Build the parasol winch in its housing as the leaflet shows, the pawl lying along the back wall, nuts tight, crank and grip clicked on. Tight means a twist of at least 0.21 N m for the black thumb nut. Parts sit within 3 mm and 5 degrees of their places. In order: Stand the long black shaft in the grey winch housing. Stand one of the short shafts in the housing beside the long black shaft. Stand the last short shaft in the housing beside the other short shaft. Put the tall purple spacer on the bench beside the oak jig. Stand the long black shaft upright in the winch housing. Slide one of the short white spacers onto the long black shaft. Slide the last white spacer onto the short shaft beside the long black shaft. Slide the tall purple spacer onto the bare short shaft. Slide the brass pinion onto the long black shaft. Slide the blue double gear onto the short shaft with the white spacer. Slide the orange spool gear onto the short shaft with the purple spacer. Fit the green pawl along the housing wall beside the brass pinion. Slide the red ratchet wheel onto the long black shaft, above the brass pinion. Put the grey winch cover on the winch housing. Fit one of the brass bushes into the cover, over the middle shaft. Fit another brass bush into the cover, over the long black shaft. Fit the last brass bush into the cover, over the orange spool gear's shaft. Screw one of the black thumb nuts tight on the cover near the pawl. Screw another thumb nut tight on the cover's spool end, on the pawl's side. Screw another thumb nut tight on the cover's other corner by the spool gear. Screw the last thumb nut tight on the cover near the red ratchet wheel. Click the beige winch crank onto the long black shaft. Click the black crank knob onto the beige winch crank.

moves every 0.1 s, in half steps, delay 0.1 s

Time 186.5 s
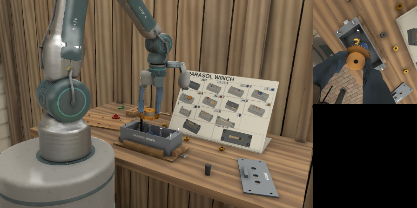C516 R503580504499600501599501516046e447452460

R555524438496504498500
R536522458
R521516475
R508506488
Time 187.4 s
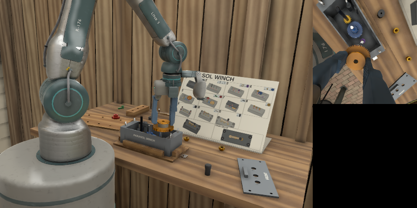C516 R514586492500600499599500514046e455453461

R497500503
hold
hold
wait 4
R496498511
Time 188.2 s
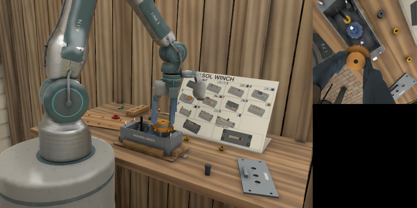C516 R514586492500600499599500514046e455453461

R495498522
R493500539
R492502547503500500500
R491506540
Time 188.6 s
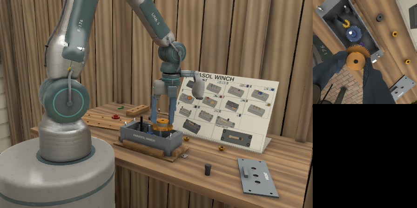C516 R513586497500600499599500513046e456454463

R493508526
R497510513
R498512501
R499514498
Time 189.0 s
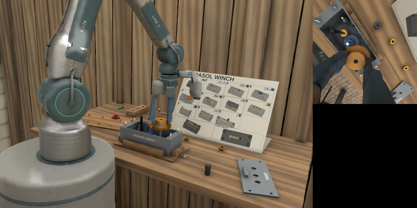C516 R512589503500600500599500514046e458455466

R499514498
hold
hold
hold
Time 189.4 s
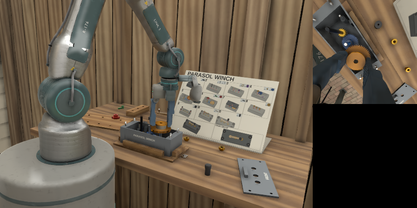C516 R512592503500600500599500513046e461455467

hold
R497508500
R497518500
R500530500
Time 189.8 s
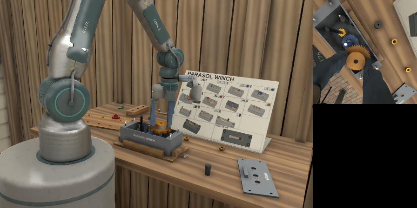C516 R512592503500600500599500513046e461456468

R499536498
R499532498
R499518498500500500510
R499506498500500500505
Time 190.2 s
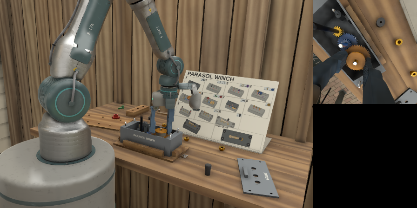C516 R513600503500600500599500513046e466458471

hold
hold
hold
hold
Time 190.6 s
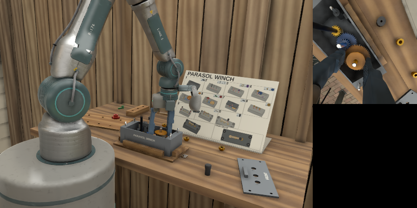C516 R513601503500600500599500513051e467458472

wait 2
R500482500
R500466500
R497448505500498500500
R491442515500492500471
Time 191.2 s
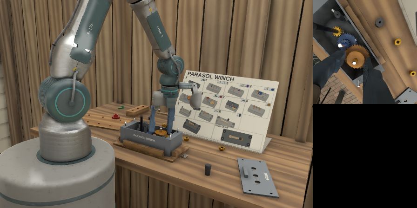C516 R513597503500600500599500513051e465457470

R481458543499480498500
R474482573499468498500
R467498593500458500500
R464500598501454502500
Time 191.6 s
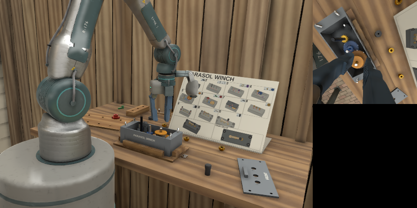C516 R510589512501600500596499527022e459456470

R461500598503454500500
R461500598503454500500
R462502600503454500500
R462504600503454500500
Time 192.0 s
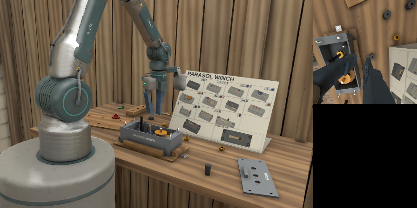C516 R502589534501600500581499558022e459458480

R459504599503454500500
R458506598503454500500
R458508598503452500500
R457510596503452500500
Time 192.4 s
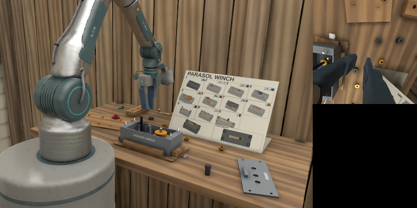C516 R494591555501600500557499582022e458463492

R454510596503454500500
R453512594503454500500
R453514594501452502500
R453516592503452500500
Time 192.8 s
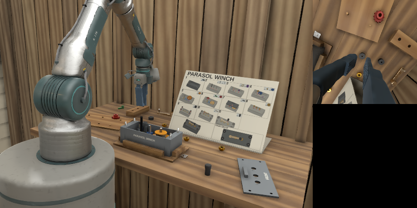C516 R484593576501600501525499597022e456470505

R452516590503454500500
R449516590504454502500
R450518591504452502500
R450518591503452500500
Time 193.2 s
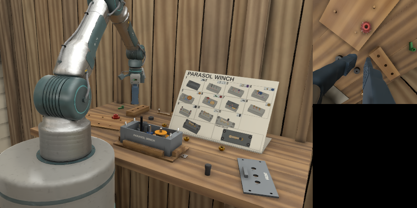C516 R474597597500600501490499599022e453480518

R451518589503454500500
R451518589503454500500
R451518589503454500500
R451516589501454502500
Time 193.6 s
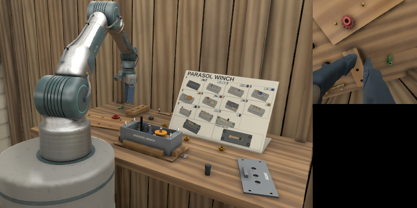C516 R463601617499600502456498590022e448494531

R456514579503458503500
R463514566504466502500
R475508543503476500500
R484502525503486500500
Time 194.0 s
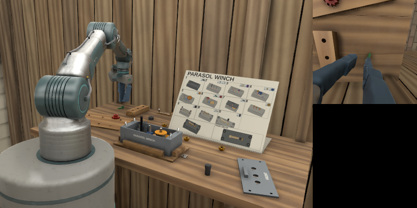C516 R453605634498600502430497572022e444512542

R493498511503494500500
hold
R500498497
hold
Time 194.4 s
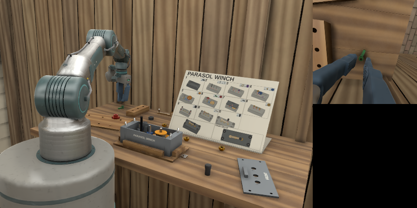C516 R451606638498600502425497567022e443518544

hold
hold
R501496494
R502494493
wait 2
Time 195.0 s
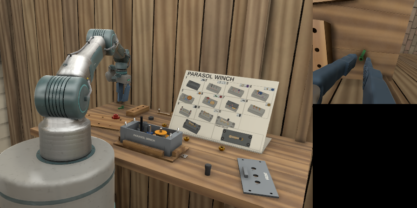C516 R451606638498600503426497567022e443517544

hold
hold
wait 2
R500510497
R499524498
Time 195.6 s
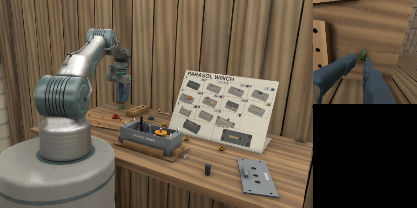C516 R451606638498600502426497567022e443517544

R499536498
R500540497
R502536496
R499522496498500501488
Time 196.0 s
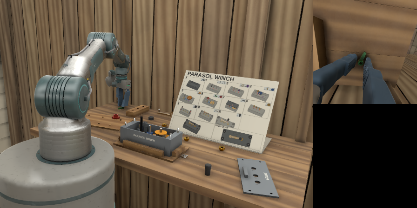C516 R451615638498600503425497567022e444520545

R500508497
hold
hold
hold
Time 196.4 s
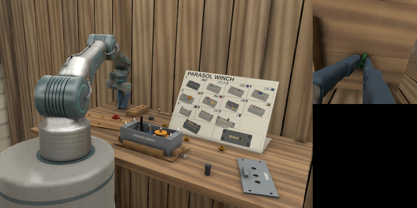C516 R451617638497600503425496566014e444522546

hold
R499498496500502500496
R499498496500502500505
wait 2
R501484494
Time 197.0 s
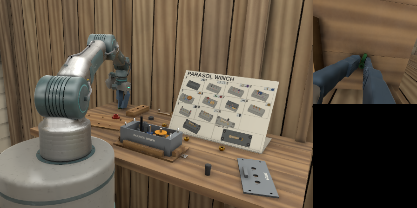C516 R451617638498600503425496567014e444522546

R501466492498498501500
R507446474500488500500
R511440450500478500500
R518448424500468500500
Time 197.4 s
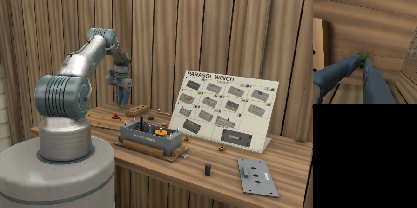C516 R452609635497600502422496562014e444517544

R523466407500462500500
R525476397499458498500
R527478396497456500500
R525476397497456500500
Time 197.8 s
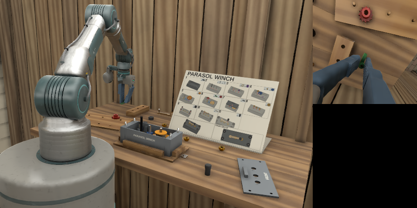C516 R457603615497600502407496537014e446494532

R527476396497456500500
R525476397499456498500
R525478397499456498500
R525478397497456500500
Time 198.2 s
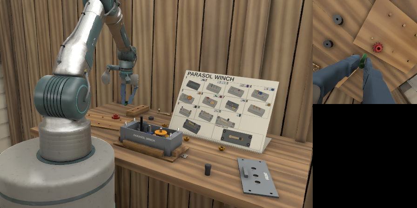C516 R463598593497600501400497504014e448479519

R528478398497456500500
R527476399497456500500
R527476399499456498500
R525478397499456498500
